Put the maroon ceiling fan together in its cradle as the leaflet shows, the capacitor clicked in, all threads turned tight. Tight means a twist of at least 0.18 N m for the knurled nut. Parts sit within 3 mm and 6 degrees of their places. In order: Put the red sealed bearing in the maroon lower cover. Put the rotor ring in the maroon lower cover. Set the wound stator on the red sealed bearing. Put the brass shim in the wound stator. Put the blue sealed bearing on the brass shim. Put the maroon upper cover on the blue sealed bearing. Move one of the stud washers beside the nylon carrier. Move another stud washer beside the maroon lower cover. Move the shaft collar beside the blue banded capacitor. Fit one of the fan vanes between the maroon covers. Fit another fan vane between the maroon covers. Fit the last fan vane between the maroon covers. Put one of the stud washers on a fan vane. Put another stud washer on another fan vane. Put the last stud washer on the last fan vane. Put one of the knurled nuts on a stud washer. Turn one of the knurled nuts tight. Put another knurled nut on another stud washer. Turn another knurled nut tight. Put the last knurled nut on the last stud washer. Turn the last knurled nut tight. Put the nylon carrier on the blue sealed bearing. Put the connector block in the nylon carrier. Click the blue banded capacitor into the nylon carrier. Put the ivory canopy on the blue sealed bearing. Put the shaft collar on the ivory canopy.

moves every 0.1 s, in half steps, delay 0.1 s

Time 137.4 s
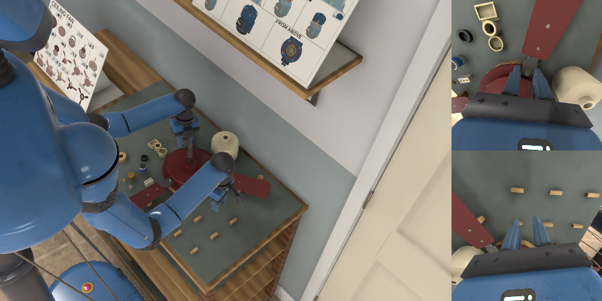C551 R516854472500600499445500417028e463799412 L483851536500600501590500544028e414790496

L451490458498448501500
L442498448498434501500
L436502443500428500500
L436504443500428500500
L437508445498428501500
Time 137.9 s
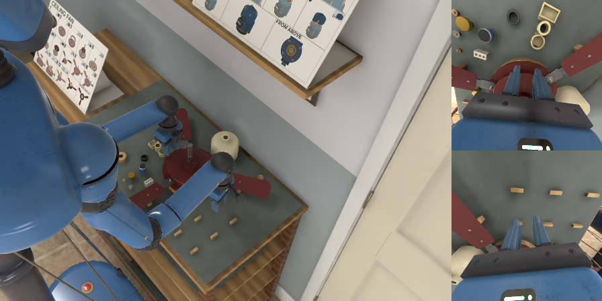C551 R516854472500600499445500417028e463799412 L467850523501600501549499587028e397799485

L437512445498428501500
L436516443498428501500
L436516443498428501500
L437516445498428501500
L439518444498428501500
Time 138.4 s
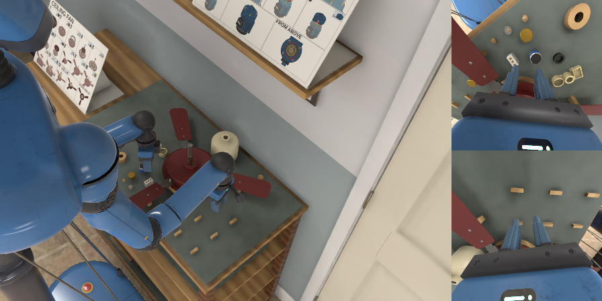C551 R516854472500600499445500417028e463799412 L450854508501600500482500598034e377803474

L439522444500430500500
L442526448501434502500
L456528462498448501500
L473526477498466501500
L487516489500484500500
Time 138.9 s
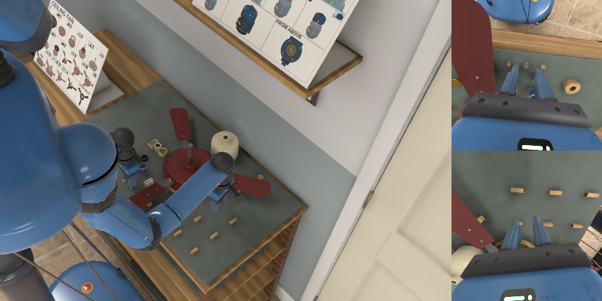C551 R516854471500600500445500417028e463799412 L436861496500600500435500576034e362803467

hold
hold
hold
L499510498
L499522496
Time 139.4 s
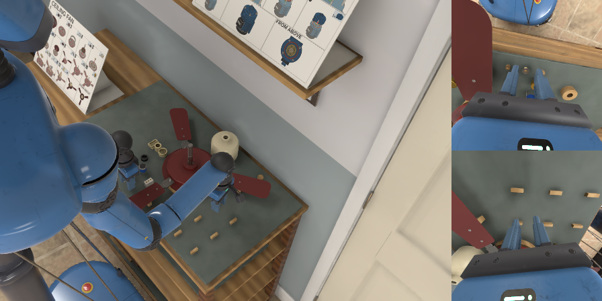C551 R516854472500600499445500417028e463799412 L436862496500600500433500575034e361803467

L499524498
L500520500
L502514499
L502508499
L500504500
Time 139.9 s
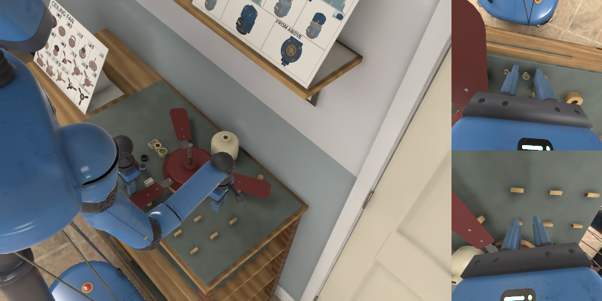C551 R516854472500600499445500417028e463799412 L436867495500600500433500575034e361803467

hold
hold
L500500500500500500495
hold
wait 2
L500498500500500500495
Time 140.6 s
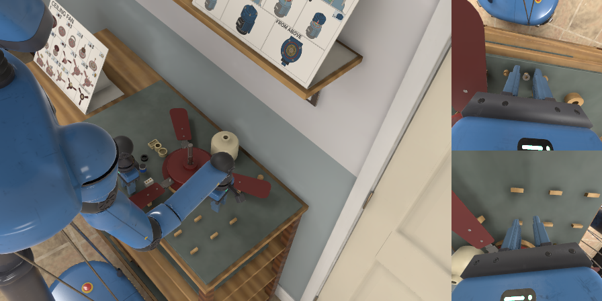C551 R516854472500600499445500417028e463799412 L436868495500600500433500575024e361803467

hold
L500500500500500500495
hold
L499500498500500500495
hold
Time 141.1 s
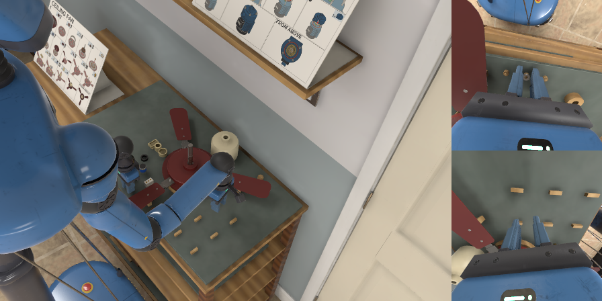C551 R516854472500600499445500417028e463799412 L436868495500600500433500575016e361803467

L498498501500500500495
hold
L500500500
hold
hold
L502478499
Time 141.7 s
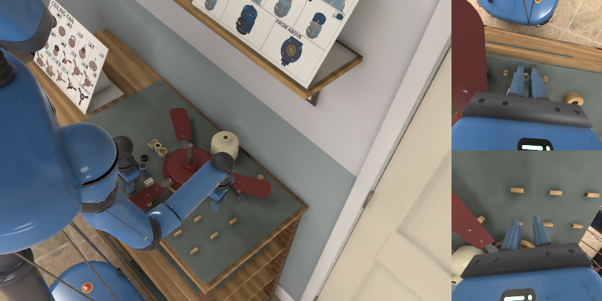C551 R516854472500600499445500417028e463799412 L436868495500600500433500575015e361803467

L506458500
L527446501
L552444502
L578450503
L595460505
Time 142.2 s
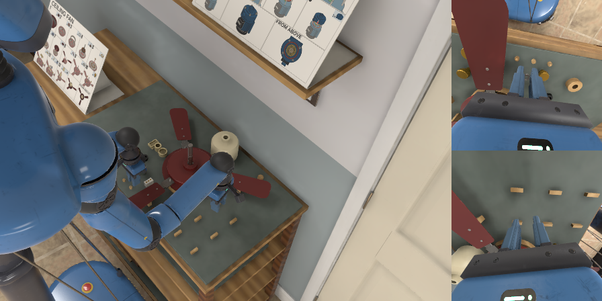C551 R516853471500600500445500417028e463799412 L447854496500600500433500575015e371804471

L605472506
L605484504498500501500
L582490504
L554492501
L527496501
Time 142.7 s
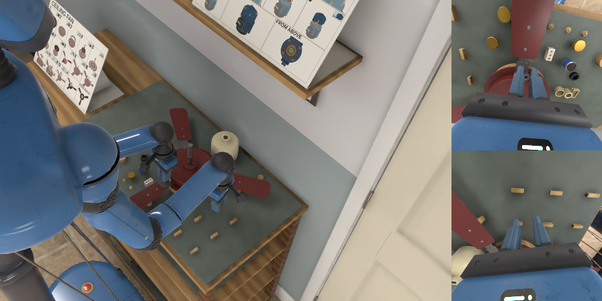C551 R517854472500600499445500417028e463799412 L471850497499600499433500575015e394801477

hold
hold
hold
L500510500
L500522500
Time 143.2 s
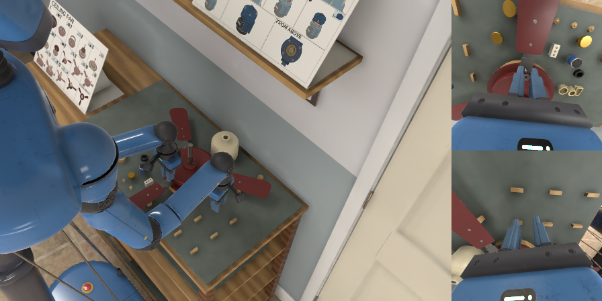C551 R516854472500600499445500417028e463799412 L472850497500600499433500575015e395800477

L499522498
L499514498
L500508500
L500508500
L500508500
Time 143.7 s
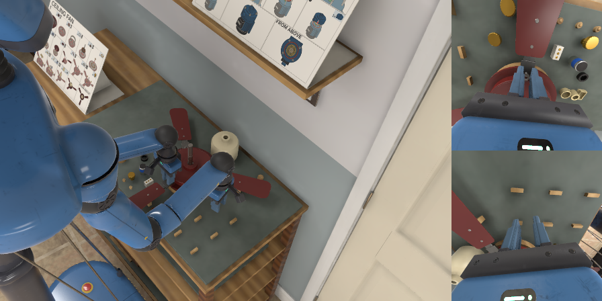C551 R516854471500600500445500417028e463799412 L472854497500600499433500575016e395801477

L500510500
L500510500
L500506500
L500504500
hold
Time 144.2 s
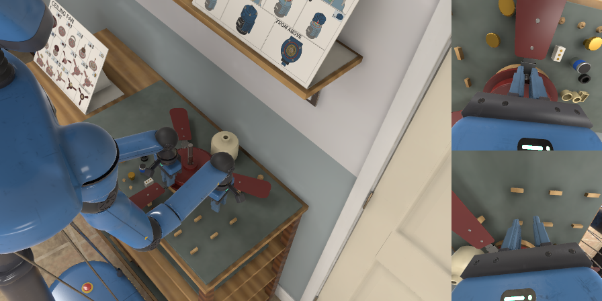C551 R516854472500600499445500417028e463799412 L472857496500600499433500575015e395801477

hold
hold
L500500500500500500513
hold
hold
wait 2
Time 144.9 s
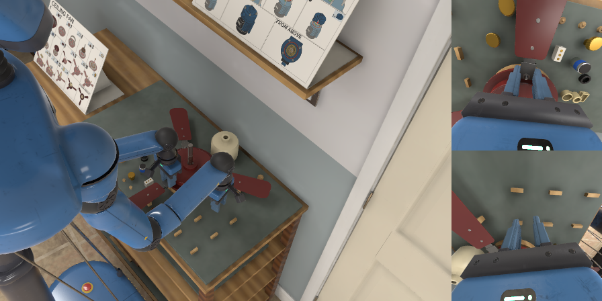C551 R516854472500600499445500417028e463799412 L472857496500600499433500575028e395801477

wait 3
L498484501500498500500
L494470502500496500500
L481470507500490500500
L466478512500480500516
L442490516500466500500
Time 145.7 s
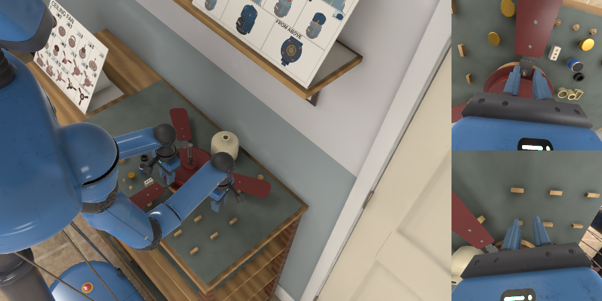C551 R516854472500600499445500417028e463799412 L469851498500600499429500570028e391801477

L419502523500454500500
L409510525500448500500
L410516527501448502500
L416522526501452502500
L427524521501458502500
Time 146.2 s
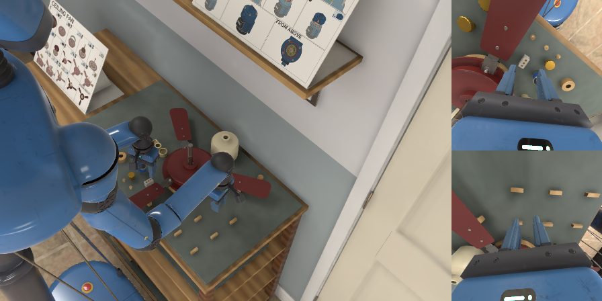C551 R516854472500600500445500417028e463799412 L447853504500600499406500533044e373804472

L450526514502470499500
L475526507502484499500
L490516503
hold
hold
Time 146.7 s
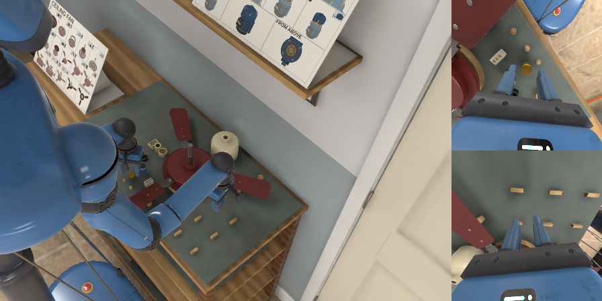C551 R516854472500600500445500417028e463799412 L437859507500600500401500514044e367803469

hold
L500508500
L500516500
L500522500
L500524500
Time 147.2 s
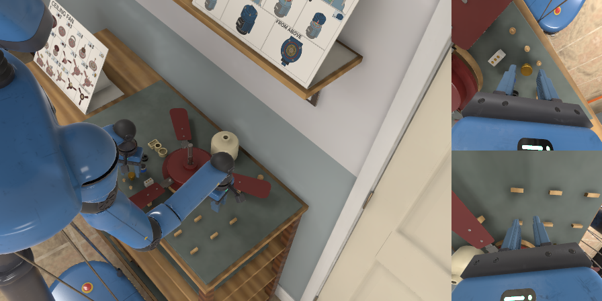C551 R516854472500600499445500417028e463799412 L437862507500600500401500514044e367803469

L500518500
L500510500
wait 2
L499500498500500500460
L499500498500500500460
L500500500500500500460
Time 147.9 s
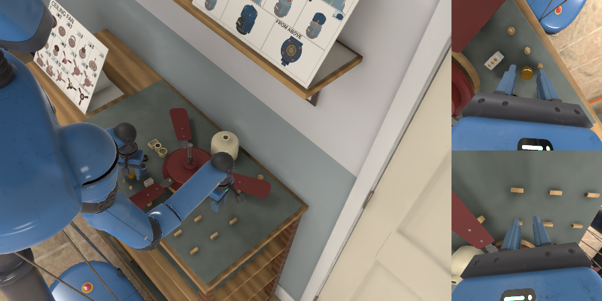C551 R516854472500600499445500417028e463799412 L437865507500600500401500514044e367803469

hold
hold
L500500500500500500470
hold
hold
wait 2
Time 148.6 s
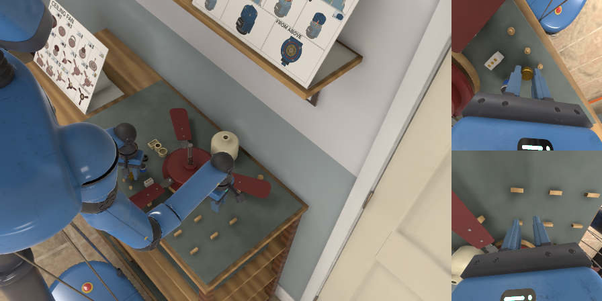C551 R516854472500600500445500417028e463799412 L437865507500600500401500514025e367803469

L500480500
L502458501500496500500
L512442507500484500500
L525436516501470502500
L541452526499454502500
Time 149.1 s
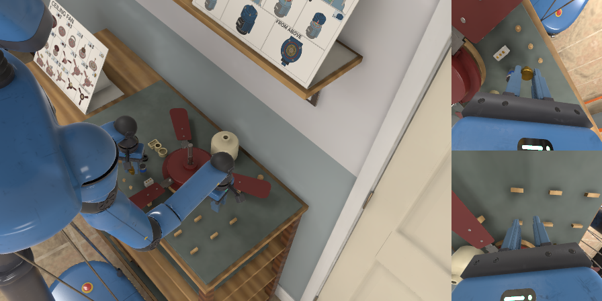C551 R516854471500600500445500417028e463799412 L440853509500600500400500502025e371804471

L555472532498438501500
L562482537500430500500
L563486539502428499500
L563486539502428499500
L562486537500428500500
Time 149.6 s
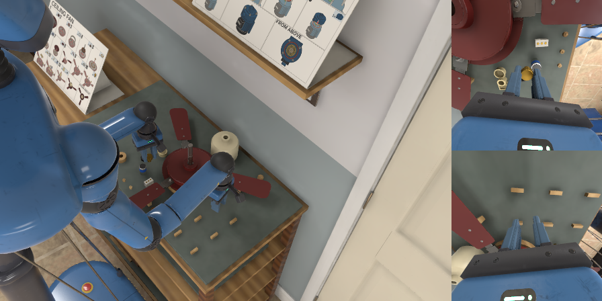C551 R516854472500600499445500417028e463799412 L457848519499600500419499441025e388802480

L562486537500428500500
L563488539502426499500
L563488539502426499500
L560488537499428498500
L560488537501428498500
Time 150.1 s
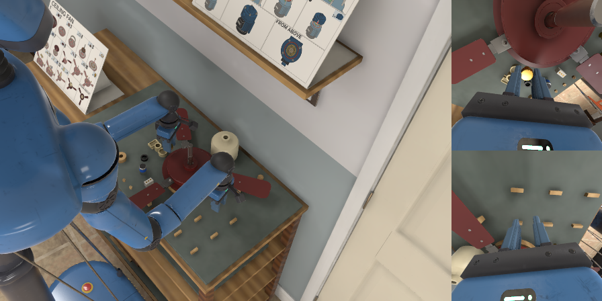C551 R516854472500600499445500417028e463799412 L474845529499600499476499403025e405795490

L558490536502430499500
L547494528500444500500
L532496518500462500500
L515498508502482499500
hold
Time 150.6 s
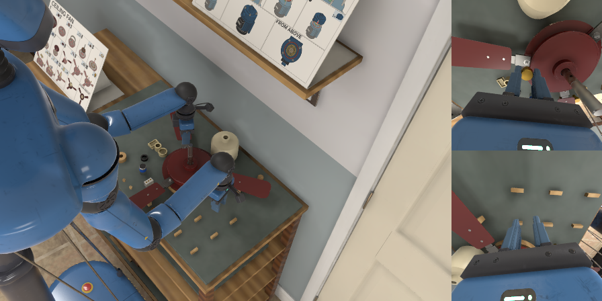C551 R516854472500600499445500417028e463799412 L485844536499600500520500402025e416788496

L500498500
L500498500
L500500500
L500506500
L500512500
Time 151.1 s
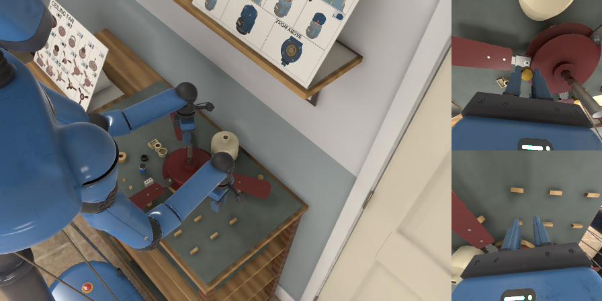C551 R516854472500600499445500417028e463799412 L485845536499600500520500402025e416788496

L500518500
L500518500
L500514500
L500508500
L500506500
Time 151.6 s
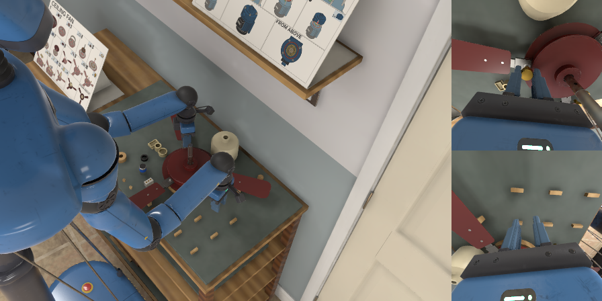C551 R516854472500600499445500417028e463799412 L485849536499600500520500402025e416788496

L500506500
L500504500
L500504500
L499504498
L500502500
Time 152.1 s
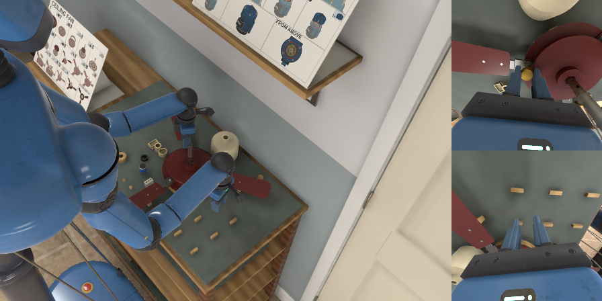C551 R516854472500600499445500417028e463799412 L485851536499600500520500402025e416788496

L498502501
hold
hold
L500500500500544500500
L500500500500590500500
L500500500500606500500
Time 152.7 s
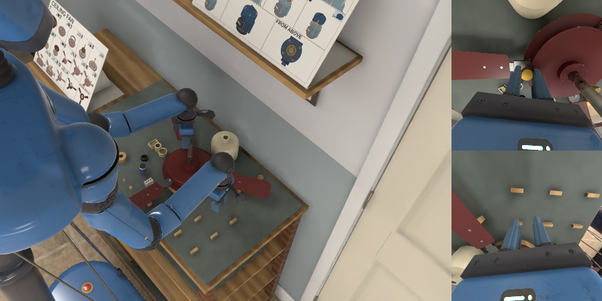C551 R516854472500600499445500417028e463799412 L485851536499600500487500401025e416788496

L500500500500608500500
L500500500500608500500
L500500500500606500500
L500500500500608500500
L500500500500608500500
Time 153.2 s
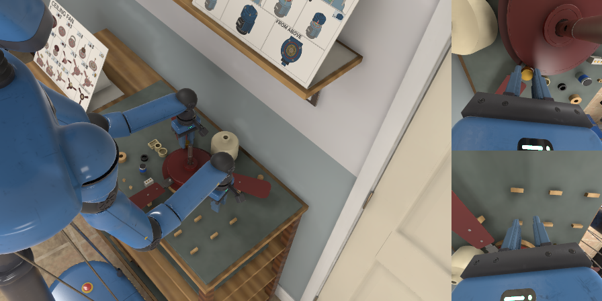C551 R516854472500600499445500417028e463799412 L485851536500600501408500460025e416788496

L500500500500608500500
L500500500500606500500
L500500500500606500500
L500500500499608498500
L500500500499608498500
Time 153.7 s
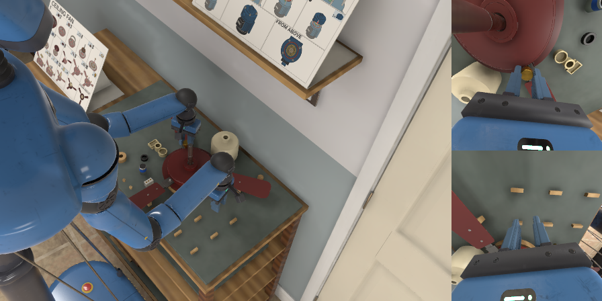C551 R516854472500600500445500417028e463799412 L485851536501600500418500558025e416789496

L500500500500608500500
L500500500500608500500
L500500500499608498500
L500500500499608498500
L498500501500608500500
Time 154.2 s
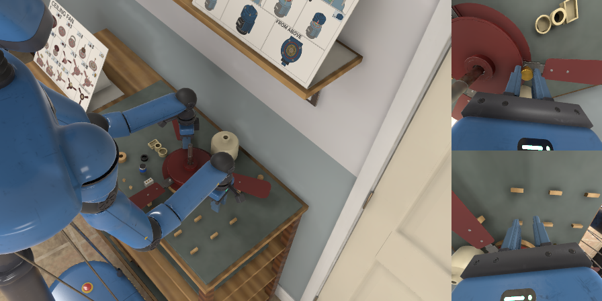C551 R516854471500600500445500417028e463799412 L485851536501600499518500598025e416788496

L498500501500606500500
L498500501500606500500
L498500501500608500500
L498500501500608500500
L498500501500608500500
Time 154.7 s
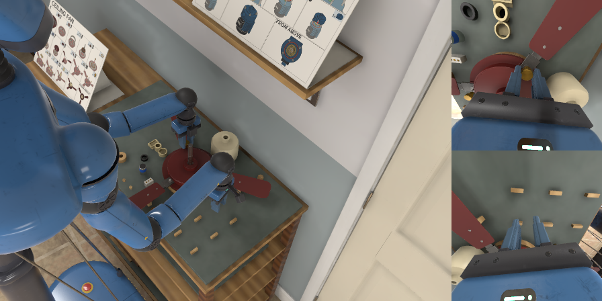C551 R516854471500600500445500417028e463799412 L485851536500600499589500545025e416788497

L498500501500608500500
L498500501500608500500
L498500501500608500500
L498500501500606500500
L498500501500600500510
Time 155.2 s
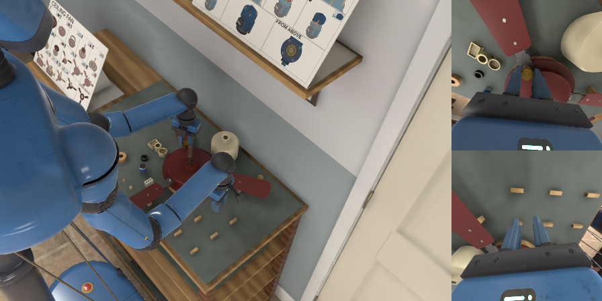C551 R516854471500600500445500417028e463799412 L485851536499600499585500447025e416788497

L498500501500562500508
L500500500500520500500
hold
L500500500500500500500
hold
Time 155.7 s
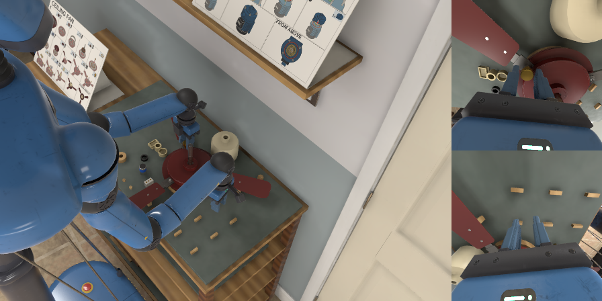C551 R516854472500600499445500417028e463799412 L485851536499600500567500426033e416788497

hold
hold
L500498500500454500500
L500498500500408500500
L500500500500392500500
L500500500500390500500
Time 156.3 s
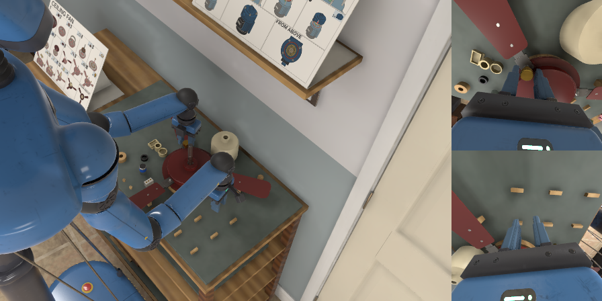C551 R516854472500600499445500417028e463799412 L485851536499600499596500472033e416788497

L499500498500390500500
L499498498500390500500
L500498500500390500500
L500500500500392500500
L500500500500392500500
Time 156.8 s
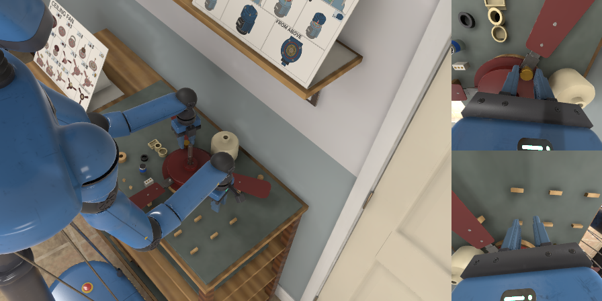C551 R516854472500600499445500417028e463799412 L485851536500600499572500569033e416788497

L500500500498390501500
L500500500498390501500
L500500500501390502500
L498500501501390502500
L500498500500392500500
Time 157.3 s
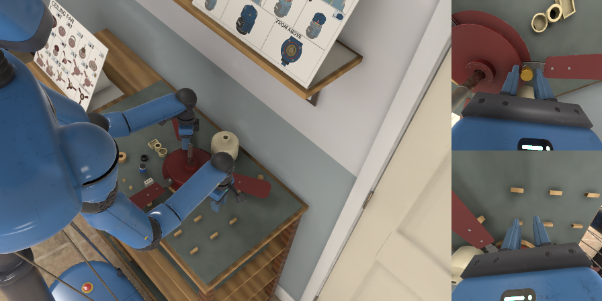C551 R516854472500600499445500417028e463799412 L485851536501600499466501594033e416788496

L500498500500392500500
L500500500500390500500
L500500500500390500500
L499500498500392500500
L499500498500390500500
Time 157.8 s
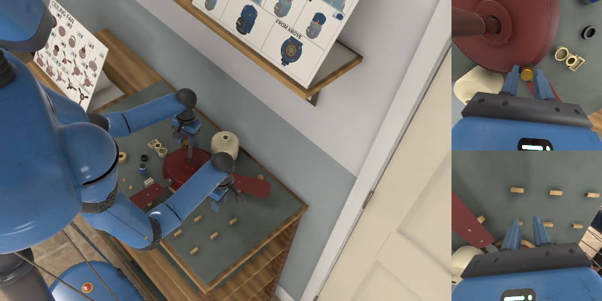C551 R516854472500600499445500417028e463799412 L485851536501600500404500529033e416789496

L498500501500390500500
L498498501500392500500
L500498500500390500500
L500500500500390500500
L500500500500390500500
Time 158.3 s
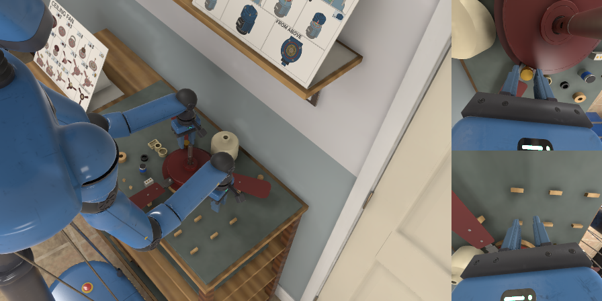C551 R516854472500600499445500417028e463799412 L485851536500600500428500431033e416788496

L500500500500392500500
L500498500500392500500
L500498500500390500500
L500498500500398500467
L499500498500438500500
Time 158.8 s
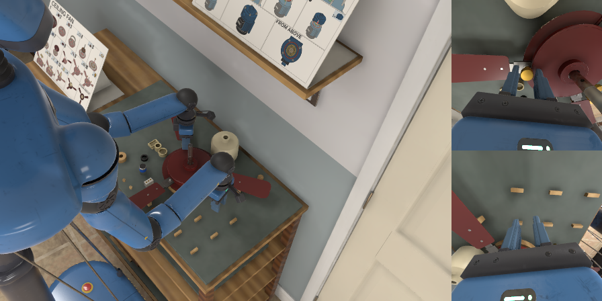C551 R516854472500600499445500417028e463799412 L485851536499600500526500404033e416788497

L499500498500478500500
hold
hold
hold
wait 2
L500500500500548500500
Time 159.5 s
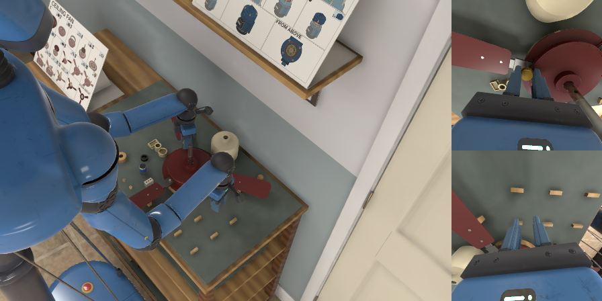C551 R516854472500600499445500417028e463799412 L485851536499600500531500405025e416788496

L500500500500594500500
L500500500500608500500
L500500500500608500500
L500500500500610500500
L500500500500610500500
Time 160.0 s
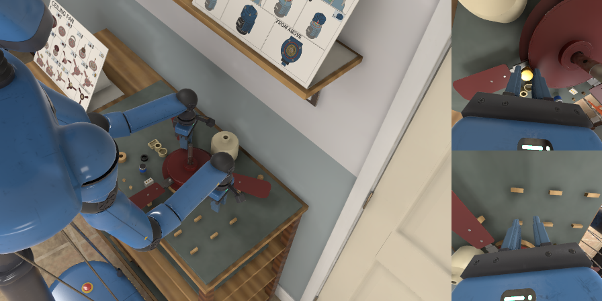C551 R516854472500600499445500417028e463799412 L485851536499600500438500422025e416788496

L500500500500608500500
L500500500499610498500
L500500500499610498500
L500500500500610500500
L500500500500608500500
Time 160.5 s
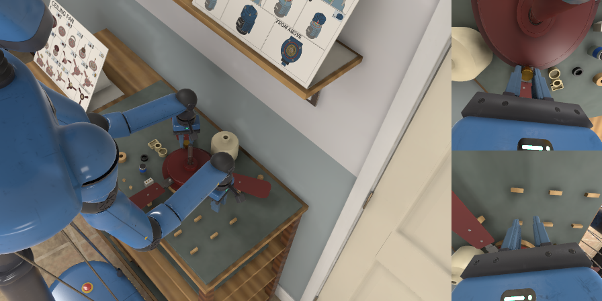C551 R516854472500600499445500417028e463799412 L485851536500600500400500504025e416788496

L500500500499608498500
L500500500499610498500
L500500500499610498500
L500500500499610498500
L499500498499610498500
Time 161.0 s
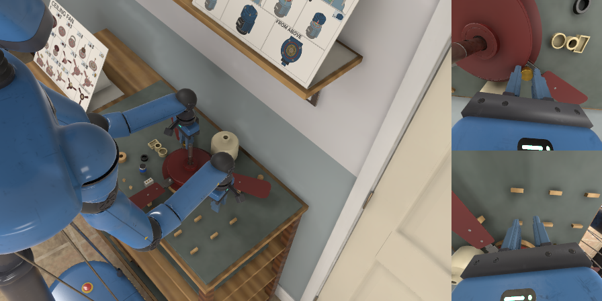C551 R516854471500600500445500417028e463799412 L485851536501600500453500588025e416789496

L499500498500610500500
L500500500500608500500
L500500500498610501500
L498500501500610500500
L498500501500610500500
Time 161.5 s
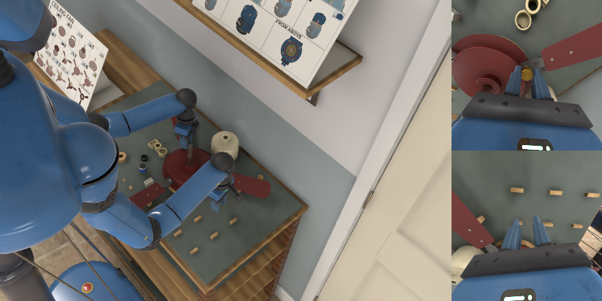C551 R516854471500600500445500417028e463799412 L485851536500600499553500585025e416788497

L498500501500610500500
L500500500500610500500
L500500500500608500500
L500500500500608500500
L498500501500610500500
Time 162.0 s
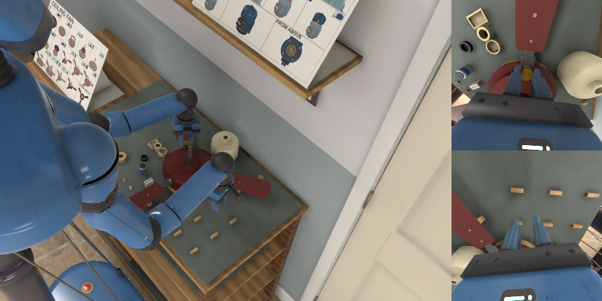C551 R516854472500600500445500417028e463799412 L485851536499600499600500497025e416788497

L498500501500610500500
L500500500500602500510
L500500500500562500508
L500498500500522500500
hold
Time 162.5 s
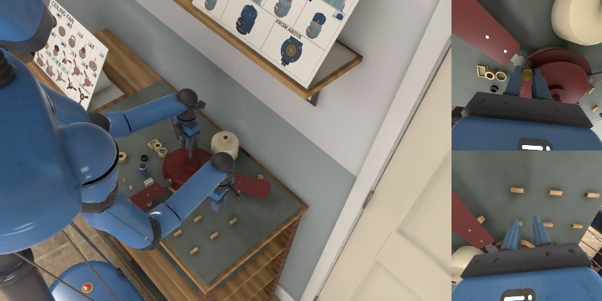C551 R516854472500600499445500417028e463799412 L485851536499600500567500426026e416788497

L500500500
hold
hold
hold
L500498500500454500500
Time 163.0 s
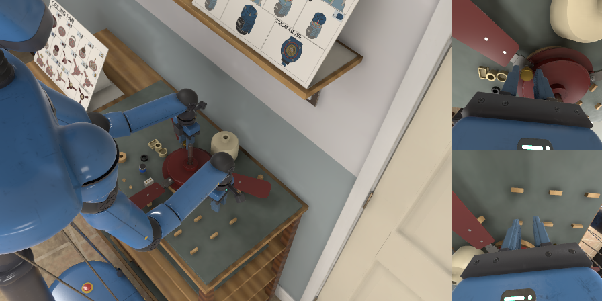C551 R516854472500600499445500417028e463799412 L485851536499600500567500425033e416788497

L500498500500406500500
L500500500500392500500
L500500500500390500500
L499500498500390500500
L499498498500392500500
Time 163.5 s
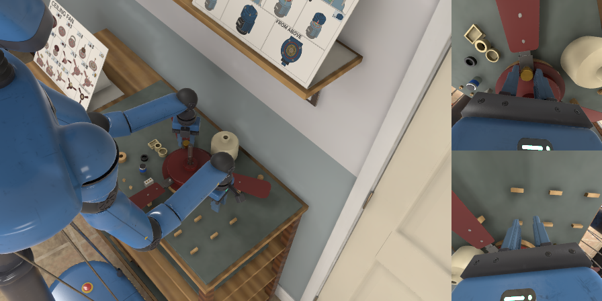C551 R516854472500600499445500417028e463799412 L485851536500600499599501514033e416788497

L500498500500392500500
L500500500500390500500
L500500500500390500500
L500500500500392500500
L500500500498390501500
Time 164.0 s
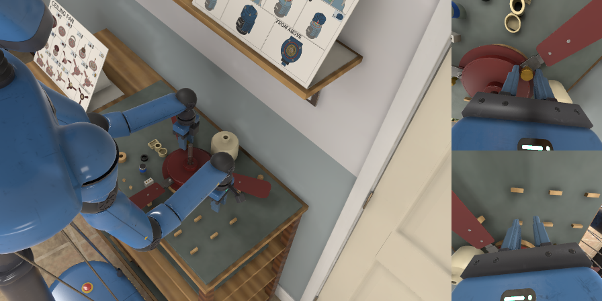C551 R516854472500600499445500417028e463799412 L485851536501600499538500592033e416788496

L500500500498390501500
L500498500500390500500
L498498501501390502500
L498500501501392502500
L500500500500392500500
